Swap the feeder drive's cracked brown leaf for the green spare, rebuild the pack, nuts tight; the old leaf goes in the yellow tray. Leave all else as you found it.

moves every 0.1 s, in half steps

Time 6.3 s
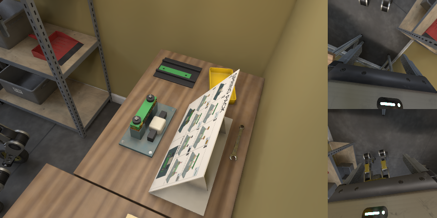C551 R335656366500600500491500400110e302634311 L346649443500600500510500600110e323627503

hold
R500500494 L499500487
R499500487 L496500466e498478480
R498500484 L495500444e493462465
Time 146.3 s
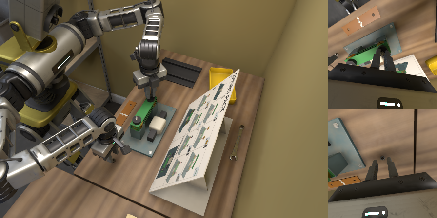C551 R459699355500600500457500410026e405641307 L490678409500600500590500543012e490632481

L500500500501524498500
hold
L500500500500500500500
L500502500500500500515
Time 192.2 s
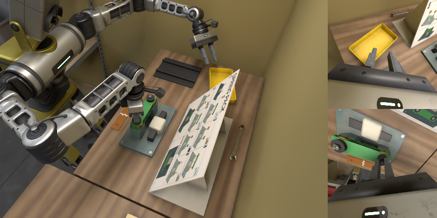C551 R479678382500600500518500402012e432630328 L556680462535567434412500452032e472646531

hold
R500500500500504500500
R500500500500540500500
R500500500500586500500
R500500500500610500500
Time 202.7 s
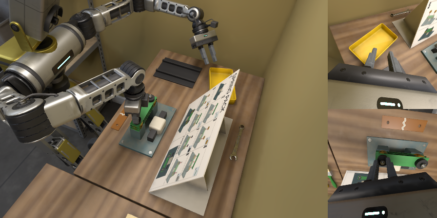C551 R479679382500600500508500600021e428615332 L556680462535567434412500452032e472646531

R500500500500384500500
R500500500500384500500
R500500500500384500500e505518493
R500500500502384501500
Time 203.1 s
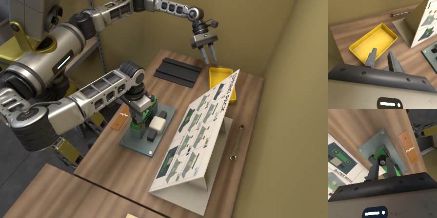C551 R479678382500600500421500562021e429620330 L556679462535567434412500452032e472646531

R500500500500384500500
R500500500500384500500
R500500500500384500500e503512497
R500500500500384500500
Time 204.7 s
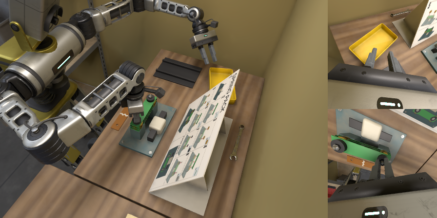C551 R479678382500600500518500402012e432631328 L556680462535567434412500452032e472646531

R500500500500538500500
R500500500500582500500
R500500500500604500500e495480502
R500500500500610500500
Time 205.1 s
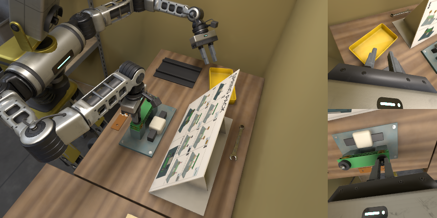C551 R479678382500600500459500409012e432629328 L556680462535567434412500452032e472646531

R500500500500610500500
R500500500500610500500
R500500500500610500500
R500500500500610500500
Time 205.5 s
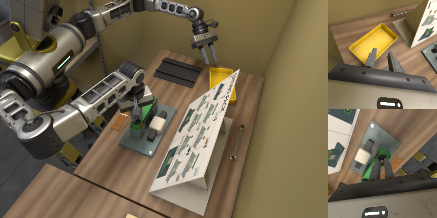C551 R479678382500600500405500469012e431626328 L556680462535567434412500452032e472646531

R500500500500610500500e494478504
R500500500500610500500
R500500500500610500500
R500500500500612500500
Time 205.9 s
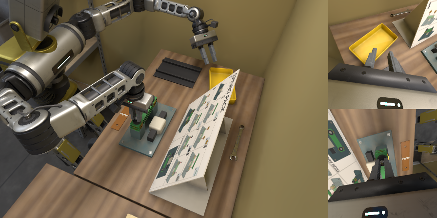C551 R479679382500600500413500549012e430622329 L556680462535567434412500452032e472646531

R500500500500612500500e494478509
R500500500500610500500
R498500499500610500500
R498500499500610500500
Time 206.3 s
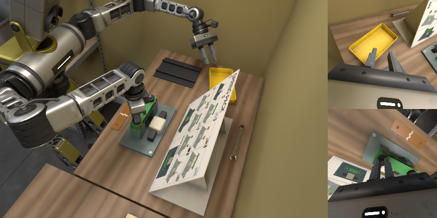C551 R479679382501600500478500597012e428618331 L556680462535567434412500452032e472646531

R500500500499610502500e495474511
R500500500499610502500
R500500500500612500500
R500500500500612500500
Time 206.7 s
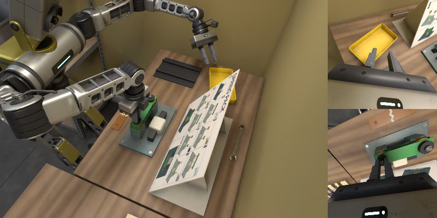C551 R479679382500600500557500582012e427613333 L556680462535567434412500452032e472646531

R500500500500610500500
R500500500500608500520e491470518
R500500500500574500500
R500500500500530500500
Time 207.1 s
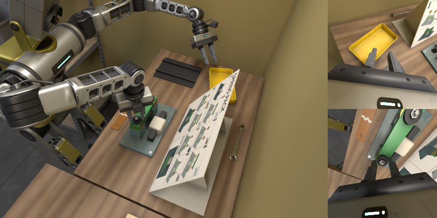C551 R479679382500600500594500533032e426607336 L556680462535567434412500452032e472646531

hold
hold
hold
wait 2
R498484499
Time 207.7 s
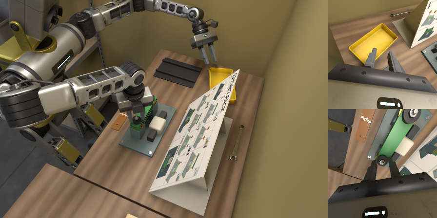C551 R479678382500600500595500532032e426607336 L556680462535567434412500452032e472646531

R495470496
R482468482
R465472464
R445478443
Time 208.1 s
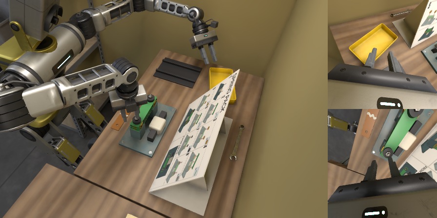C551 R473672377500600500595499532032e420605332 L556680462535567434412500452032e472646531

R432484429
R427488425
R425492424
R425494424
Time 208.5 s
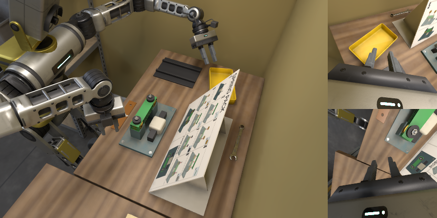C551 R457669360501600501595499532032e402607319 L556680462535567434412500452032e472646531

R423494423e405528453
R424496422
R426496422
R425496424
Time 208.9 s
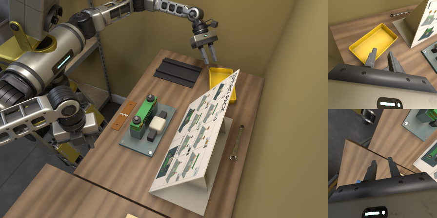C551 R441668344501600501595499532032e381616309 L556680462535567434412500452032e472646531

R425496424e415586470
R426498422e420588480
R427500425
R442498442
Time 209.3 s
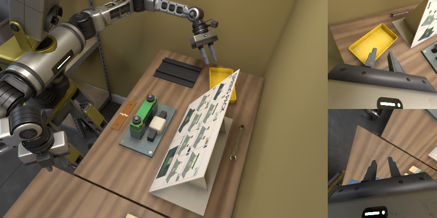C551 R425668328501600501595499532032e362635304 L556679462535567434412500452032e472646531

R459500457
R479500476
R493500491
hold
hold
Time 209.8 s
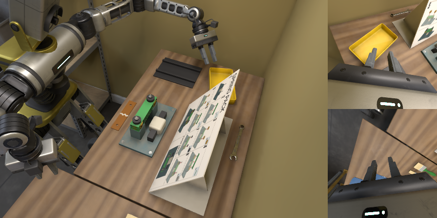C551 R421668324500600500595499532032e358642304 L556680462535567434412500452032e472646531

B501500499
B510500490
B524500476
L504504495 B535499466
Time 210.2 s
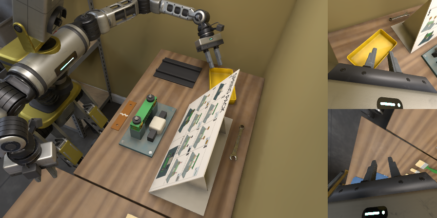C551 R422668320500600500596500528032e358641304 L563679452533566433410500457032e479646526

R503502497 B536499465
B525499475
hold
hold
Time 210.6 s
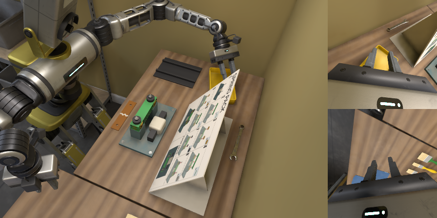C551 R424668314500600500598500522032e359642302 L572680437528567431407500462032e496646514

R498498504 L496496505
hold
hold
hold
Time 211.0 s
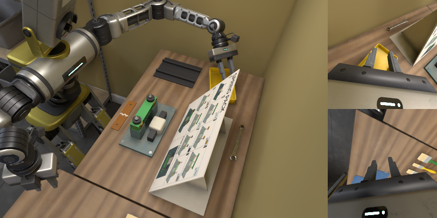C551 R424668315500600500598500522032e358641302 L571680438528567431408500462032e495646515

L512510477
L523522449
L532532427
L538534418
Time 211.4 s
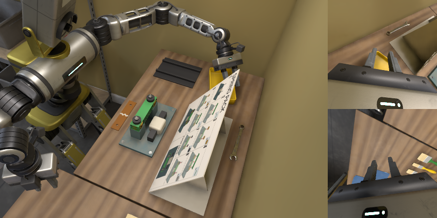C551 R424668315500600500598500522032e358641302 L576684429528567431407500462032e501647507

L539536414
L536536417
L528534427
L517530436
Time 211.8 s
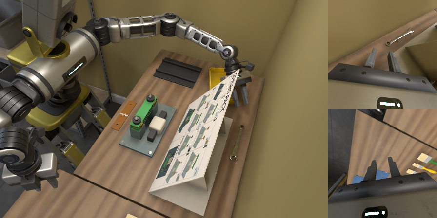C551 R424668315500600500598500522032e358641302 L583692409528567431407500462032e508650490

L507530445
L503528450
L499526454
L497522460
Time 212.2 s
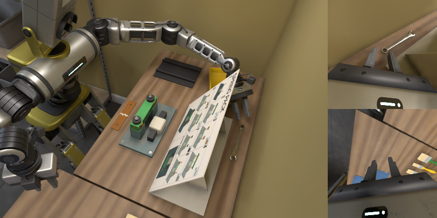C551 R424668315500600500598500522032e358641302 L584698398528567431408500462032e510654479

L498514478
L500506494
hold
hold
hold
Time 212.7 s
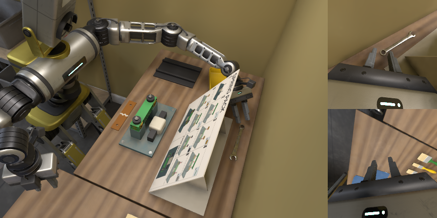C551 R424668315500600500598500522032e358641302 L583699396528567431408500462032e510654477

L501512487500498500500
L503522477
L502526479
L502522490
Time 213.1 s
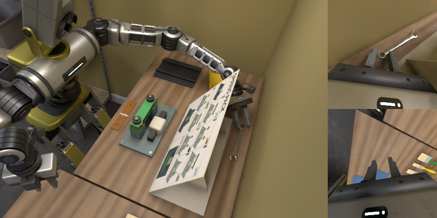C551 R424668315500600500598500522032e358641302 L584704393529567431408500461032e510656473

L501514498
hold
L500500500500500500503
L500500500500500500468
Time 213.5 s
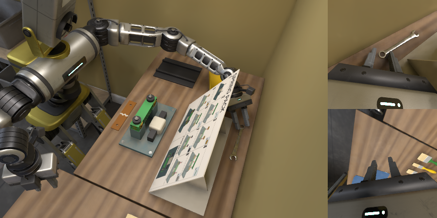C551 R424668315500600500598500522032e358641302 L584705393529567431408500461035e510657473

hold
hold
L498504499502500501500
hold
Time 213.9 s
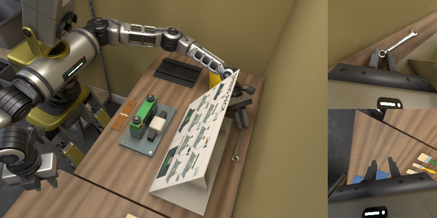C551 R424668315500600500598500522032e358641302 L584704393529567432408500461020e510657473

hold
L499500502
L500492504
L501484509
L499480508
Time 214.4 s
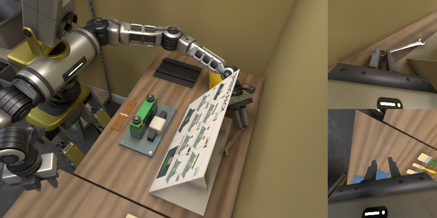C551 R424668315500600500598500522032e358641302 L584703394529567432408500461018e510656474

L500484506
hold
L500496500
hold
hold
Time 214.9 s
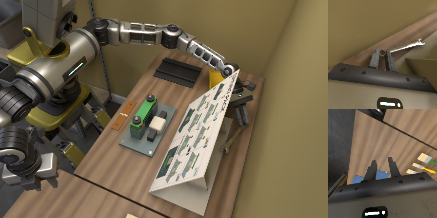C551 R424668315500600500598500522032e358641302 L584701394529567432408500461018e510655475

hold
L510492519498496499500
L517484539498492499500
L521478554500490500500
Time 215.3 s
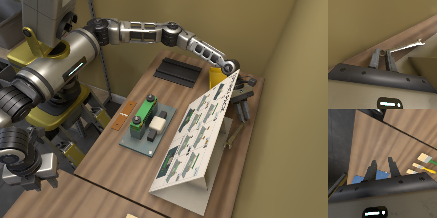C551 R424668315500600500598500522032e358641302 L586698400532567433410500457018e510654478

L522476558500492500500
L522476567500492500500
L519476575
L514476577499500502500
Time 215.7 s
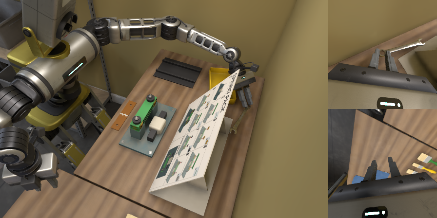C551 R424668315500600500598500522032e358641302 L591693415535567434412500453018e509652486

L508478577499506502500e490488535
L502482565500510500500
L495484556500516500500
L482486560500526500500
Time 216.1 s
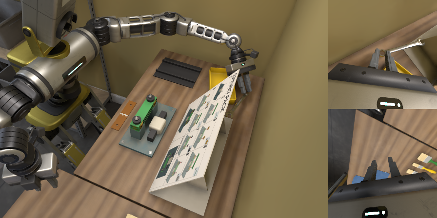C551 R424668315500600500598500522032e358641302 L590689429528567431407500463018e507650492

L468486569500534500500
L449486572499538502500
L431488565499542502500
L416492552500544500500
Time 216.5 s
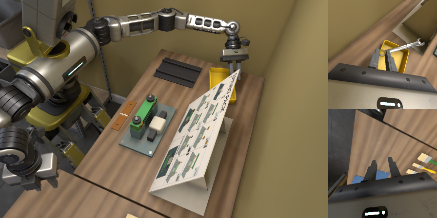C551 R424668315500600500598500522032e358641302 L578686444507567426400500491018e505651499

L406498540500546500500
L399502526499546502500
L399506515499544502500
L411508507501538503500
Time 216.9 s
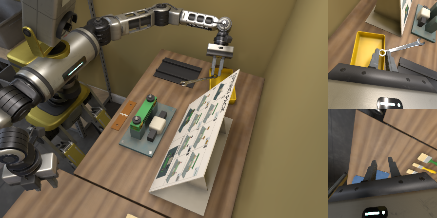C551 R424668315500600500598500522032e358641302 L558687449483567428403501524018e499651510

L426508500501530503500
L437510496499520502500
L438512494499510502500
L427516490500504500500
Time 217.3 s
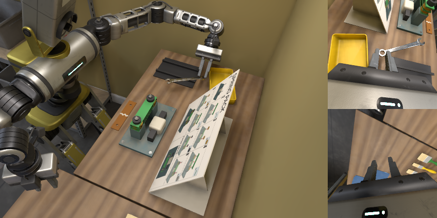C551 R424668315500600500598500522032e358641302 L543689449474567430406500535018e494652517

L415522485
L415532481
L424542480499502502500
L444546484
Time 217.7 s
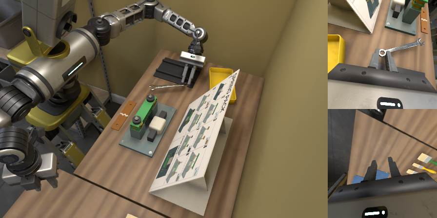C551 R424668315500600500598500522032e358641302 L526697445473567431407500536018e485652526

L468542489
L484534496
L494526498
L498514499
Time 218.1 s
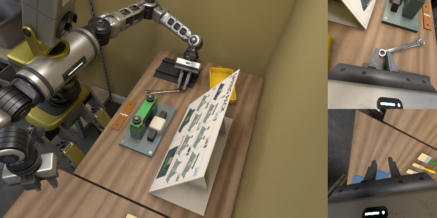C551 R424668315500600500598500522032e358641302 L523704444473567431407500536018e483653527

L500504500
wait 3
L502500501500500500515
L502500501500500500512
hold
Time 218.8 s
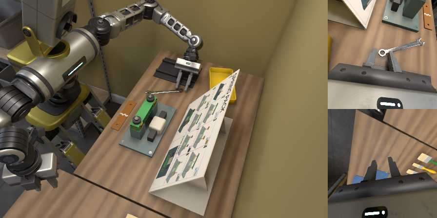C551 R424668315500600500598500522032e358641302 L523704444473567430407500536030e484653527

hold
L500494500
L500480500
L500474500505490498504
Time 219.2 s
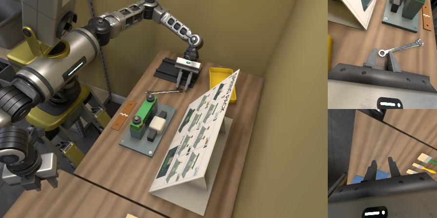C551 R424668315500600500598500522032e358641302 L523702444473567430407500536030e483653527

L503480499512472496500
L503484499519456495500
L501484498525446497500
L496484498526442500500
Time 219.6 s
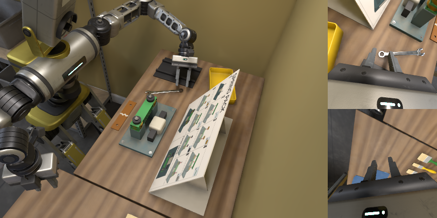C551 R424668315500600500598500522032e358641302 L523698443495577436400500508034e478650532

L494486500527440502500
L491488501527436507500
L489488500529432509500
L485488500529428514500
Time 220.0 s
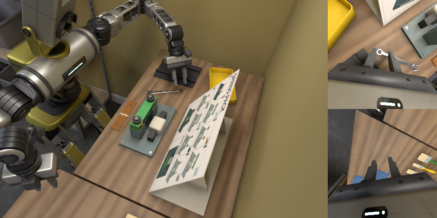C551 R424668315500600500598500522032e358641302 L521695443518588457408499462034e478649531

Re499500502 L480486501528426520500e554494457
L477486499527422524500e560490447
L473486498524418527500e561488441
L467490495520414532500e555490440
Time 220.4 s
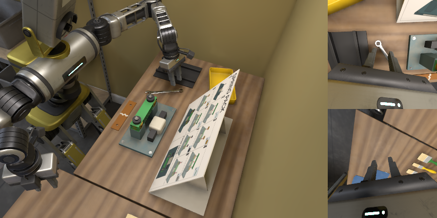C551 R424668315500600500598500522032e358641302 L516692443518597486444499417034e491647521

L464488494512408533500e542490450
L464486492508414527500e528490464
L471488491505430519500
L481494492502456512500
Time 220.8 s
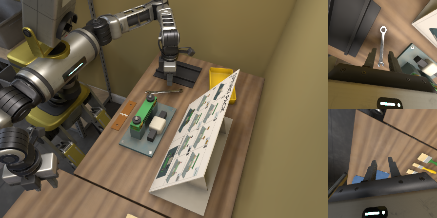C551 R424668315500600500598500522032e358641302 L509689442502600500502500400034e497645512

L493498497500480504500
hold
hold
hold
hold
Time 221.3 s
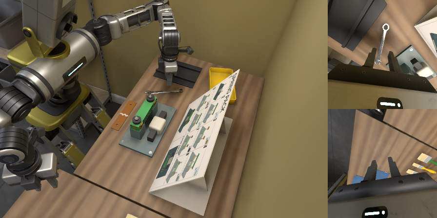C551 R424668315500600500598500522032e358641302 L508689441500600501511500401034e498645512

L499526502
L499552502
L501564503498498499500
L501562503
